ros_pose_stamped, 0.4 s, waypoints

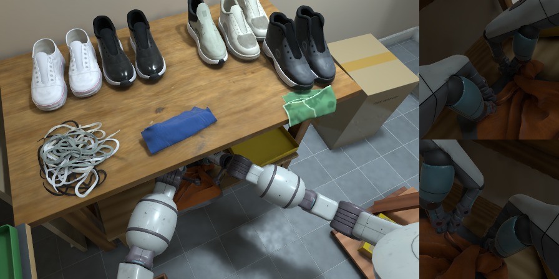R 939 95 383, 37 24 -89, 89 16 42, 0, tips 20 52 153, 30 62 155, 6 60 154. L 915 189 385, 11 -5 -99, -89 43 -12, 0, tips 22 -47 154, 30 -64 155, 6 -61 153. Base. Camera 342 345 1495, 50 -25 -83, -43 -90 1
right_pose: {position: {x: 0.9388, y: 0.0953, z: 0.3834}, orientation: {x: 0.611, y: 0.758, z: 0.218, w: 0.071}}
right_gripper: {position: 0.0000}
right_thumb: {thumb_x: 0.0196, thumb_y: 0.0522, thumb_z: 0.1526}
right_index: {index_x: 0.0297, index_y: 0.0625, index_z: 0.1548}
right_middle: {middle_x: 0.0056, middle_y: 0.0603, middle_z: 0.1539}
left_pose: {position: {x: 0.9154, y: 0.1887, z: 0.3854}, orientation: {x: -0.529, y: 0.846, z: -0.051, w: 0.034}}
left_gripper: {position: 0.0000}
left_thumb: {thumb_x: 0.0216, thumb_y: -0.0466, thumb_z: 0.1535}
left_index: {index_x: 0.0304, index_y: -0.0638, index_z: 0.1553}
left_middle: {middle_x: 0.0065, middle_y: -0.0609, middle_z: 0.1532}
base: {forward: 0.0000, left: 0.0000, turn_left: 0.000}

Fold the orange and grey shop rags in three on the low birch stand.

right_pose: {position: {x: 0.9390, y: 0.0946, z: 0.3813}, orientation: {x: 0.611, y: 0.758, z: 0.217, w: 0.071}}
right_thumb: {thumb_x: 0.0227, thumb_y: 0.0680, thumb_z: 0.1467}
right_index: {index_x: 0.0288, index_y: 0.0496, index_z: 0.1502}
right_middle: {middle_x: 0.0064, middle_y: 0.0568, middle_z: 0.1523}
left_pose: {position: {x: 0.9176, y: 0.1980, z: 0.3914}, orientation: {x: -0.534, y: 0.839, z: -0.087, w: 0.057}}
left_thumb: {thumb_x: 0.0246, thumb_y: -0.0749, thumb_z: 0.1421}
left_index: {index_x: 0.0285, index_y: -0.0432, index_z: 0.1464}
left_middle: {middle_x: 0.0068, middle_y: -0.0542, middle_z: 0.1498}
base: {forward: 0.0000, left: 0.0001, turn_left: 0.000}
